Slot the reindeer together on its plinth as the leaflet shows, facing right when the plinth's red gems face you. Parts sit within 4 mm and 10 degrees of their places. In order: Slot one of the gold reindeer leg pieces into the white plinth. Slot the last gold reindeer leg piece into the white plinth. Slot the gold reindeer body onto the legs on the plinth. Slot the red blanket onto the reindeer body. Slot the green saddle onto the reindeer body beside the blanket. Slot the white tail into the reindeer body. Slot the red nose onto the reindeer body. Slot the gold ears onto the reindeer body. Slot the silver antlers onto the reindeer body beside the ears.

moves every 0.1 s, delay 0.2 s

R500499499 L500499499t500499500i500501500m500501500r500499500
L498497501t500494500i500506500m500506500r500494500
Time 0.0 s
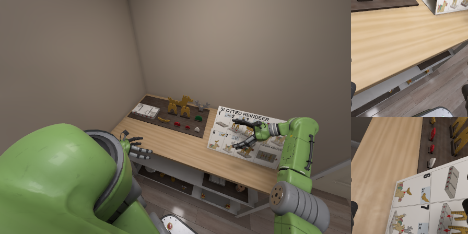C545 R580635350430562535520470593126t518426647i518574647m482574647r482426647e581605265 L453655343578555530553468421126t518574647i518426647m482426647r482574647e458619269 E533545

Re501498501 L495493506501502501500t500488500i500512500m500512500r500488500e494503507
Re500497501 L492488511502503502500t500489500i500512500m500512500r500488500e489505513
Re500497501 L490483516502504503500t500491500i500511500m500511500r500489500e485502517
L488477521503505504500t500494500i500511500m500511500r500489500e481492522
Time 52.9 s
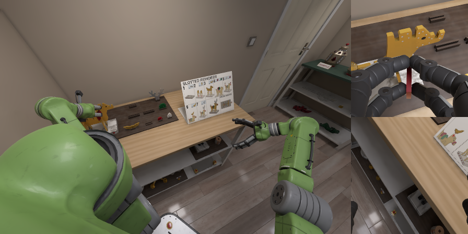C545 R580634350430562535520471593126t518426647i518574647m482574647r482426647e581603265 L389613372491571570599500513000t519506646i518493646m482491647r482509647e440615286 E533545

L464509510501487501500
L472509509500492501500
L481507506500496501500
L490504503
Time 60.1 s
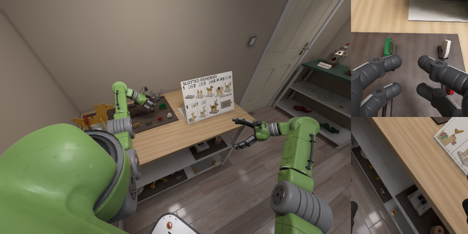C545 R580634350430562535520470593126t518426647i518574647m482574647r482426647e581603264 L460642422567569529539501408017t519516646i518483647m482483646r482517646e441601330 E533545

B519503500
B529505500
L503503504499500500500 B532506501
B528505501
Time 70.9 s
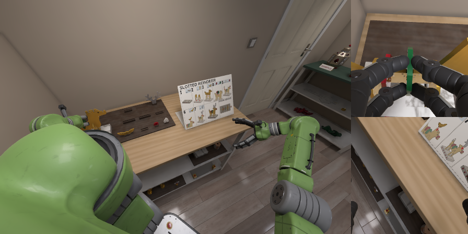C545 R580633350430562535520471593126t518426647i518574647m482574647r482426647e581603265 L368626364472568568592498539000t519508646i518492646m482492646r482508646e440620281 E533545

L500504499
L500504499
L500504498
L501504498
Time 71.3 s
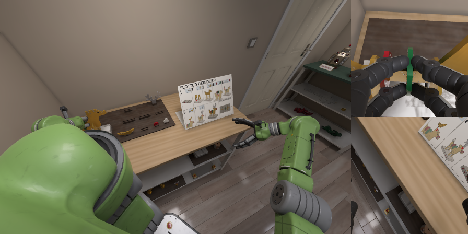C545 R580633350430562535520471593126t518426647i518574647m482574647r482426647e581603265 L368628364472568568592498539000t519508646i518492646m482492646r482508646e441621281 E533545

L501503499
L500501499
hold
hold
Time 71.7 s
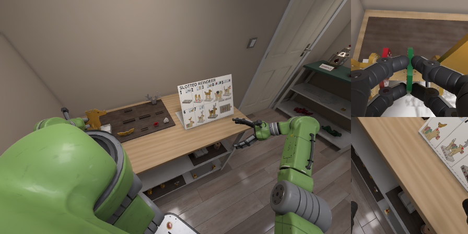C545 R580633350430562535520471593126t518426647i518574647m482574647r482426647e581603265 L368630364472568568592498539000t519508646i518492646m482492646r482508646e441622280 E533545

hold
L500500499t500492497i500512495m500512495r500488495
L500499499t499500500i500501500m500501500r500499500
Lt500501500i500499500m500499500r500501500
L500498498t500501500i500498500m500499500r500501500
L502495494t500502499i500498499m500498499r500502499
L505492488t500502499i500498499m500498499r500502499
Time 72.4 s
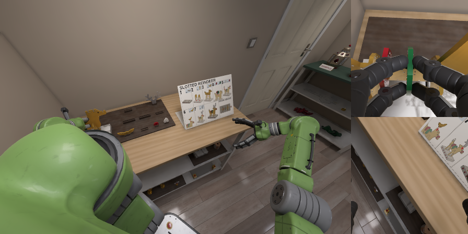C545 R580633350430562535520471593126t518426647i518574647m482574647r482426647e581603265 L368630364472568568592498539003t518510646i518491647m482490647r482509647e441622281 E533545

L507489483
L510487481500501500500t500501500i500497500m500498500r500503500
L516487481500505500500t500501501i500497501m500498501
L524488482500509500500t500501501r500502501
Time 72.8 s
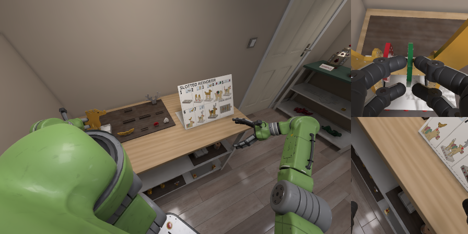C545 R580633350430562535520471593126t518426647i518574647m482574647r482426647e582603265 L370627360472568568592498539007t519512645i518489646m482488646r482511646e443621278 E533545

L534489484500513500500t500501501
L543490487499517500500m500499500
L547493492499519500500t500501500
L548496498499520500500
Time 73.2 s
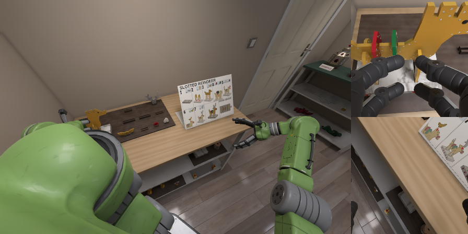C545 R580633350430562535520471593126t518426647i518574647m482574647r482426647e582603265 L380622353480567571596499528011t519513646i518486647m482486646r482514646e448620274 E533545

L547500504500520500500
L547503509500520500500
L547506513499520499500
L547508517499520499500
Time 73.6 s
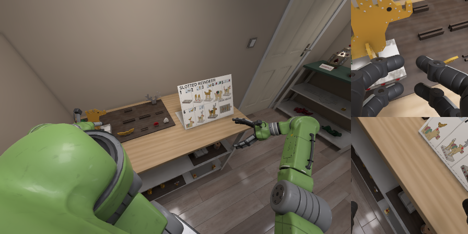C545 R580633351430562535520471593126t518426647i518574647m482574647r482426647e581603265 L401620352499568573600500501012t519514646i518486647m482486646r482514647e455619270 E533545

L546510520500520500500
L545512523500520500500
L544513525500519500500
L543514527500519500500
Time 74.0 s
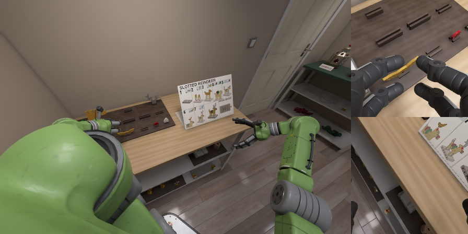C545 R580633350430562535520471593126t518426647i518574647m482574647r482426647e581603265 L421624359519569570596500473012t519514646i518486647m482486646r482514647e458619269 E533545

L542515528500519500500
L541515530500519499500
L541516531500519499500
L540516531500519500500
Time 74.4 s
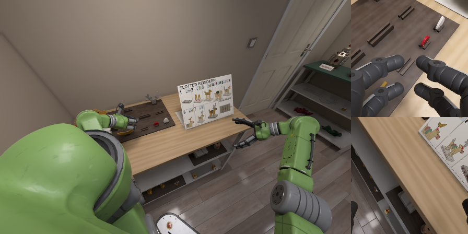C545 R580633350430562535520470593126t518426647i518574647m482574647r482426647e581603265 L441630370537570561585501447012t519514646i518486647m482486646r482514647e456620274 E533545

L540516531500519501500
L540516532500519500500
L539516531500519500500
L538515529500518500500
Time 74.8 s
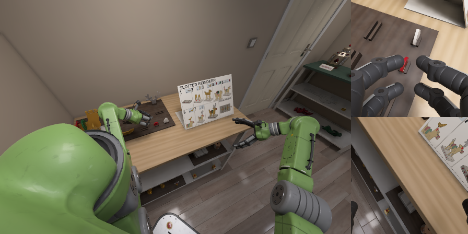C545 R580633350430562535520470593126t518426647i518574647m482574647r482426647e581604265 L458637383553570548567500426012t519514646i518486647m482486646r482514647e453620286 E533545

L535512526501515500500
L531509521501512500500
L523506514501508500500
L515503509
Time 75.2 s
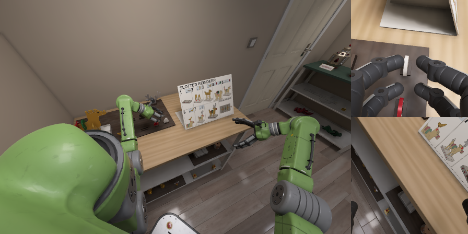C545 R580633350430562535520471593126t518426647i518574647m482574647r482426647e581604264 L475644395563571532545499411012t519514646i518486647m482486646r482514647e453617302 E533545

L507501503
Le501515506
L501499499500500500500
hold
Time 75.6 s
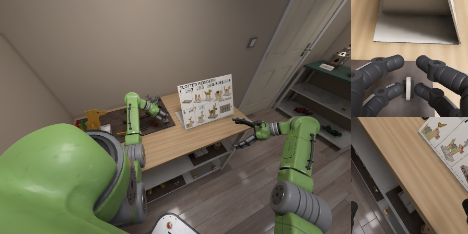C545 R580633350430562535520470593126t518426647i518574647m482574647r482426647e581604264 L482646400565571527539500408012t519514646i518486647m482486646r482514647e454616307 E533545

hold
L501503500t500503500i500497500m500497500r500503500
L502507501
L503510501500500501500t500502500
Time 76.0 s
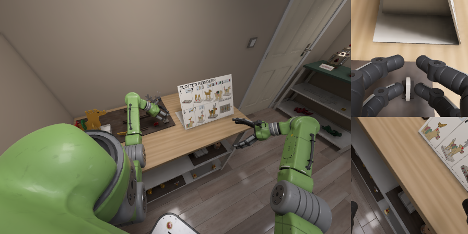C545 R580633350430562535520471593126t518426647i518574647m482574647r482426647e581604264 L482647400565571527539500408012t519514646i518486647m482486646r482514647e454617308 E533545

L503511500
L502509500
L502507499
hold
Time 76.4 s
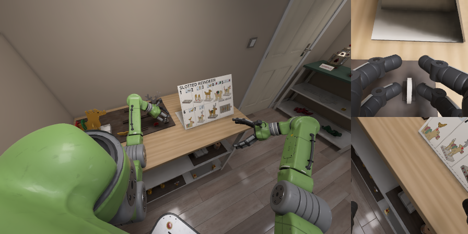C545 R580633350430562535520471593126t518426647i518574647m482574647r482426647e581604264 L483651401565571527539500408018t519517646i518483647m482483646r482517647e455618308 E533545

hold
hold
L500499499
Lt500498500i500503500m500502500r500497500
